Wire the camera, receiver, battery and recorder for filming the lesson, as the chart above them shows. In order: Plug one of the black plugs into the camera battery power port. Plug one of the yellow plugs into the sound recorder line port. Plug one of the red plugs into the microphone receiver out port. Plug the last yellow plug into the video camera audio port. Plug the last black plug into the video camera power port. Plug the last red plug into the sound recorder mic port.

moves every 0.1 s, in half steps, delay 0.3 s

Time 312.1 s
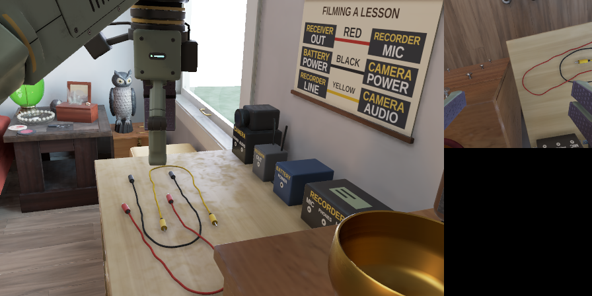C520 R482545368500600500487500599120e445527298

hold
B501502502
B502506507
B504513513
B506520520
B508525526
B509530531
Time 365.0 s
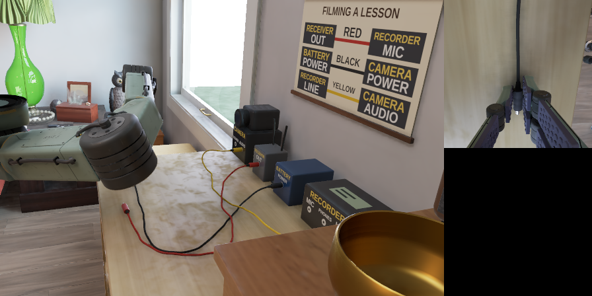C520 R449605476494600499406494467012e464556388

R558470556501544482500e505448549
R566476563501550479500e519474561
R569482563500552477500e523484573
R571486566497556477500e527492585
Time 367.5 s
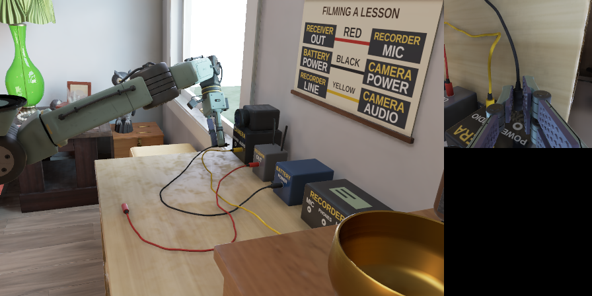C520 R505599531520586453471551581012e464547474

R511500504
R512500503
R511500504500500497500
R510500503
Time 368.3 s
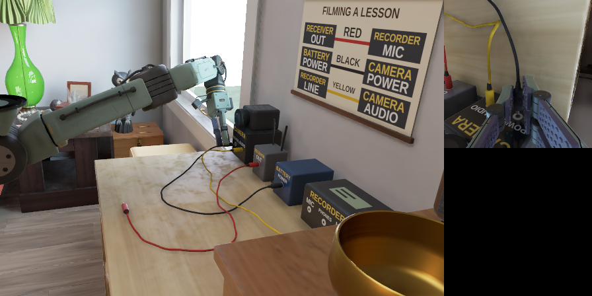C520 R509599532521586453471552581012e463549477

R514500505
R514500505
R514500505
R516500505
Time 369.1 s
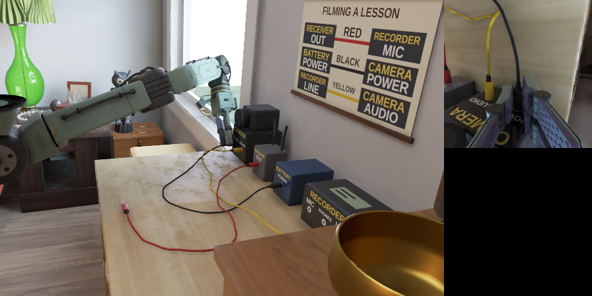C520 R512599533519586452471552581012e461551482

R503502500
R498502497
R496500498
hold
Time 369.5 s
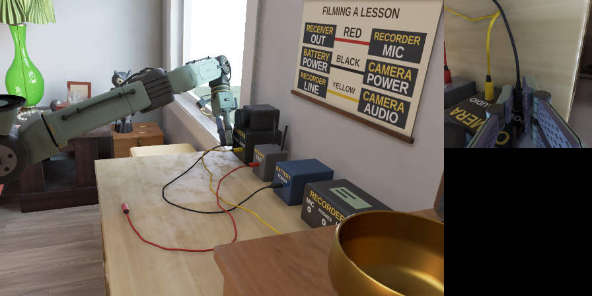C520 R512599533519586452471552581012e460552482

hold
R499500498500500503510
hold
hold
hold
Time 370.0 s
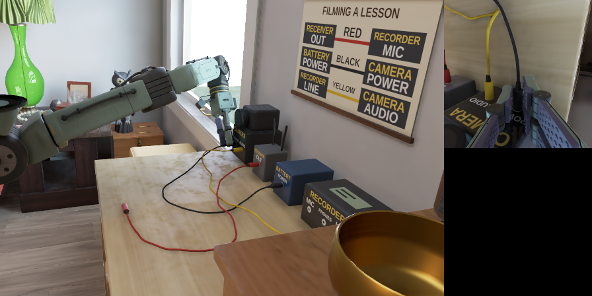C520 R512599533521586453471551581012e462550480

hold
hold
hold
R494496502
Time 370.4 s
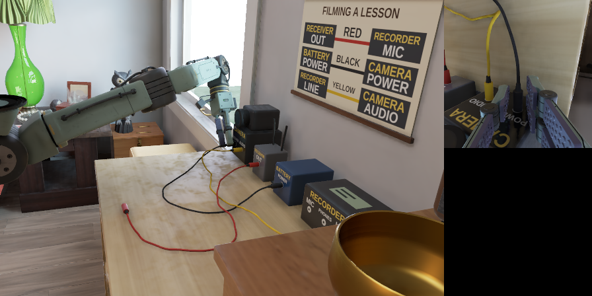C520 R511599533520586453470551581022e462551480

R487490503500498500500
R475480497502490499500
R466474488504484502500e511456449
R456472473509476505500e517446421
R450474455513466507520e523444392
R447480435514460512500e520448366
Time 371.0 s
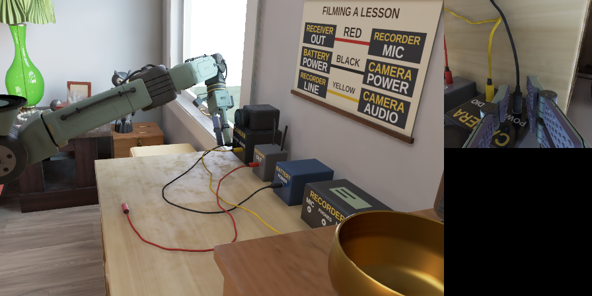C520 R509597533521586453469551580022e462548477

R445488419514456515500e522474355
R448496409514456515500e523504349
R452500408511458514500
R452502405509456515500
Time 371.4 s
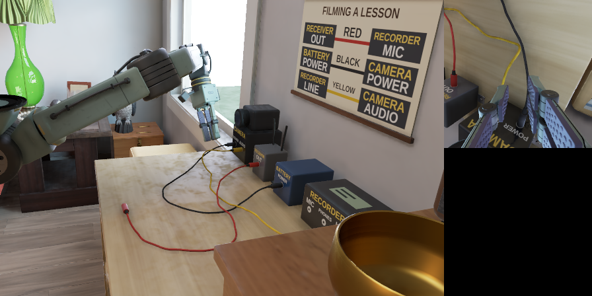C520 R500592526528590465451544575025e466536455

R451504404509456518500
R453504403507456520500e482530368
R453504403505456519500
R453504403503458518500e468542383
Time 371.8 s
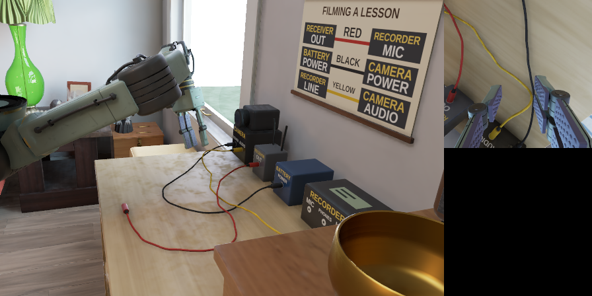C520 R487591504528595485422531554042e469537423

R454504404503458518500e457538389
R451504404502456519500e452544398
R450504402500454520500e445542406
R452504401497454520500e430522410
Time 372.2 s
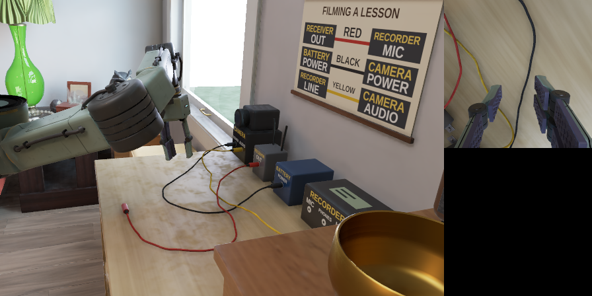C520 R477592483519598497405519526042e463545395

R454504404497456520500e422506421
R457508412495458519500e423500433
R459512418493458518500e426494446
R465516428495460516500e436498456
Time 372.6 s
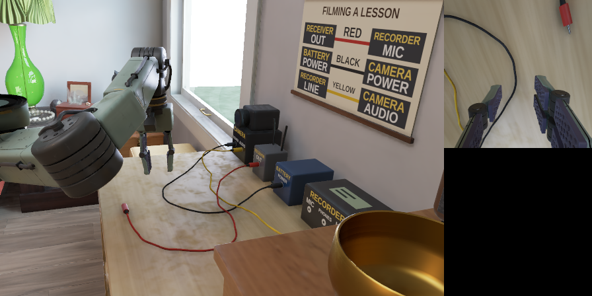C520 R466593461506600502400506493042e450552372

R472518441495466514500e448498469
R481514459495476509500e463490481
R489508476496486505500e477488493
R494504489498492504500e490494497
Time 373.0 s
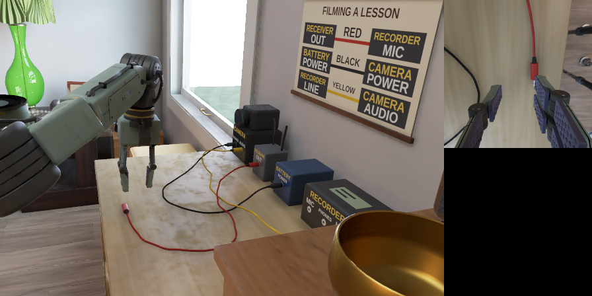C520 R457595443494600499407494463042e434553359

Re498496501
hold
hold
R500506500500504500481
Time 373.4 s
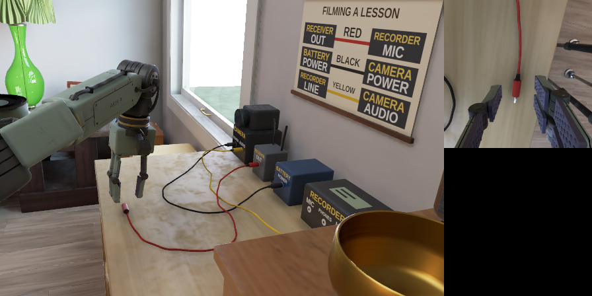C520 R454598437489599495414488451042e428551357

R500514500500510500500
R500522500500514500500
R500528500500514500500
R497528500500512500500
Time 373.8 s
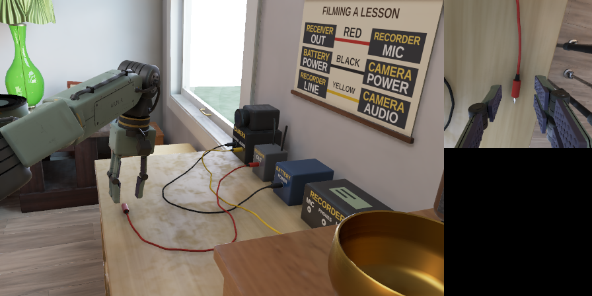C520 R454598437489599495414488451042e428551357

R497524500500508500500
R499518498
R499510498e496496501
R500504500e496492501
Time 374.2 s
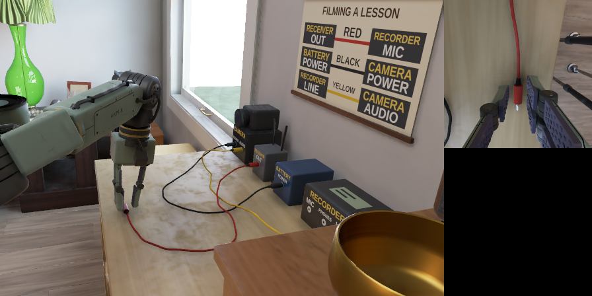C520 R454604437488599496409487461023e427553356

Re500500500
hold
R500500500499500498477
hold
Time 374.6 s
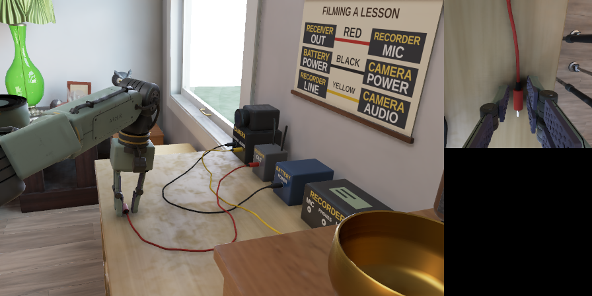C520 R453606437488599496408488462023e427553355

R500500500500500500500
hold
hold
hold
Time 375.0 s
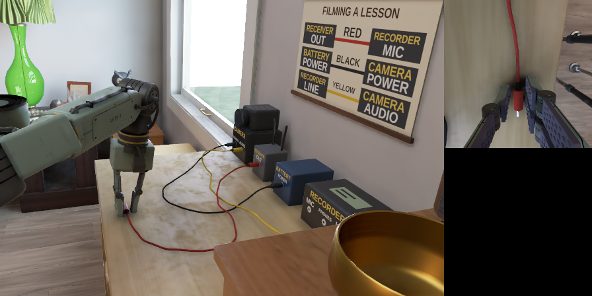C520 R453606437489599496408488462016e427553355

hold
hold
R504492499500502500500
R510484500500506500500
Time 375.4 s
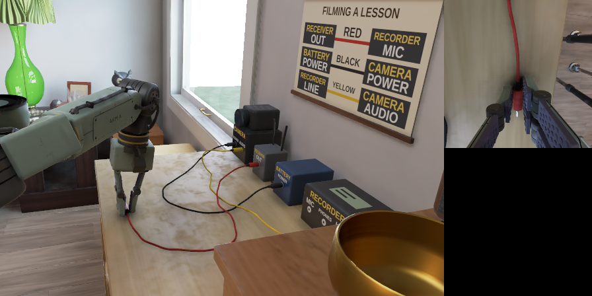C520 R453606437489599496408488462012e427553355

R520472500500512500500
R533462497502518499500
R554458494500528497500e500472510
R570462492500536497500e507468515
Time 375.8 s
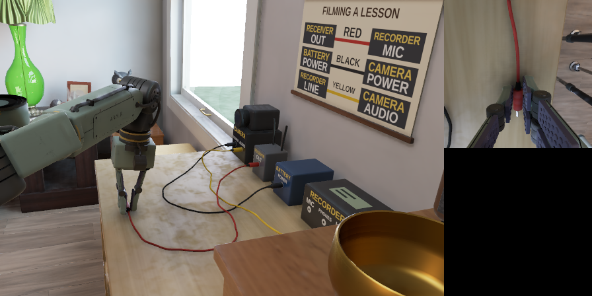C520 R455605437489599496408488464012e427552356

R587470491500544497500e515470519
R598478490501550494500e519474521
R604482491501554494500e524476525
R608486490500556493500e529478528
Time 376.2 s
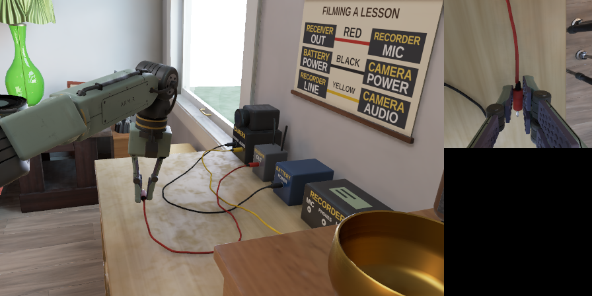C520 R466596436489599499402489483012e428547358

R608492490500554493500e541500527
R607500491498554494500e550520525
R608510490498556494500e552516531
R605514489498554494500e544504534
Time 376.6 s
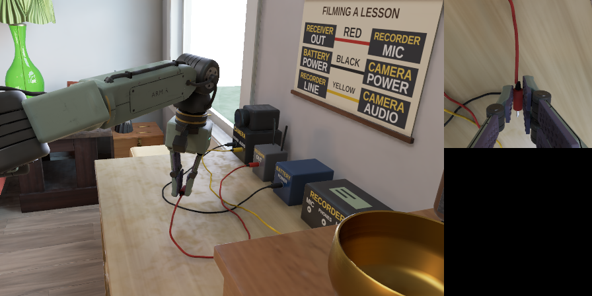C520 R488592433492600503403491523012e434542364

R607514488497554492500e545498541
R605516489497554492500e547500545
R597516488496552495500e544504544
R584516488496548495500e540506542
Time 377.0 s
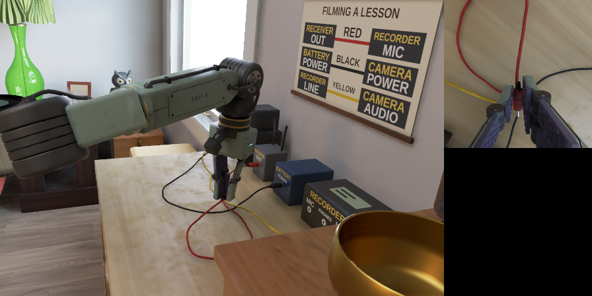C520 R511593431496600505420494560012e445544371

R568516490496540495500e530506535
R551514491496532495500
R532510493498520497500
R519508495499512498500
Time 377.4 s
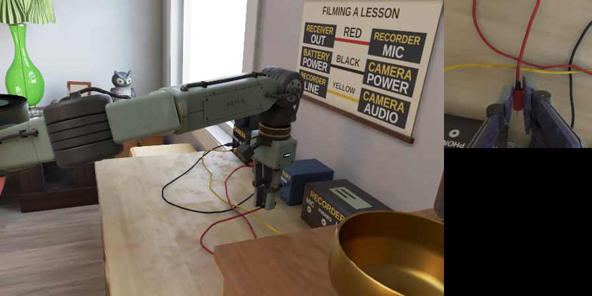C520 R530595429500600503445497583012e455545381

R510504497
R506502501
hold
hold
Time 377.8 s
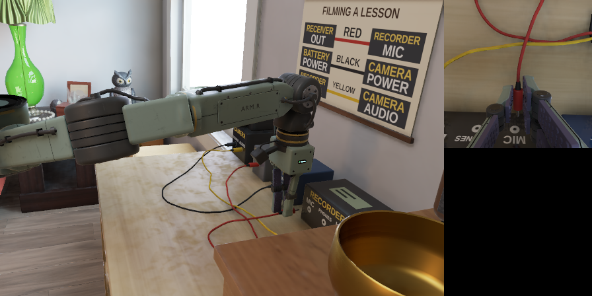C520 R540598427503600501464500593012e459546385

hold
R503500500
R507500502
R510500503
R510500503
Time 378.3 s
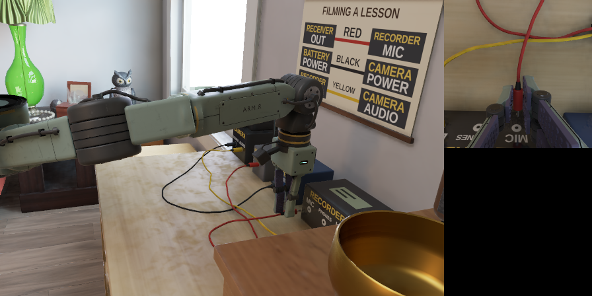C520 R541598427503600501464500593012e459547386

R510502503
R510500503
R511500504
R512500503
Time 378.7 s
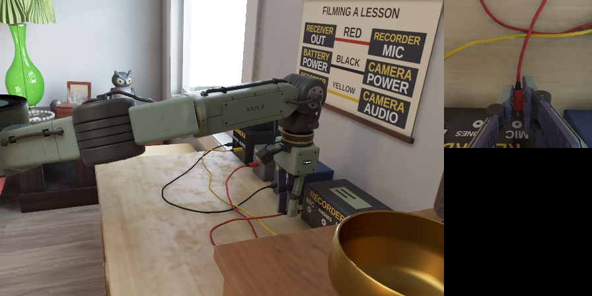C520 R543598428503600501464500593012e460547388

R512500503
R511500504
R511500504
R514502505
